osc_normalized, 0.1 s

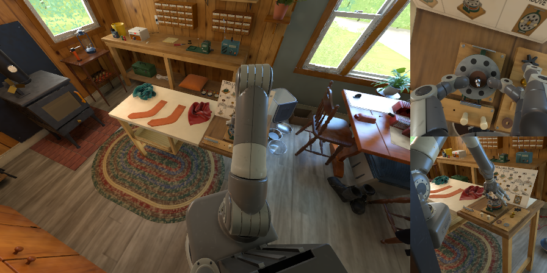R 639 -284 81, 28 -16 -95, -43 -90 2, 35, tips 0 -31 157, 30 100 174, 0 27 160, -30 100 173. Base. Camera 12 137 895, 59 -16 -79, -26 -97 0

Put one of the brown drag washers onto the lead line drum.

[0.000, 0.000, 0.000, 0.000, 0.000, 0.000, 0.52, 0.000, 0.000, 0.000, 0.000, 0.000, 0.000, 0.000, 0.000, 0.000, 0.000, 0.000, 0.000, 0.000, 0.000, 0.000]
